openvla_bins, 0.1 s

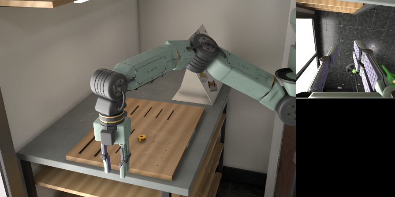R -88 187 951, 3 91 42, 96 9 -26, 36. Base. Camera 690, -3 -91 -42

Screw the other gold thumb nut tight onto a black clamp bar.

129 126 132 128 122 125 77 128 128 128
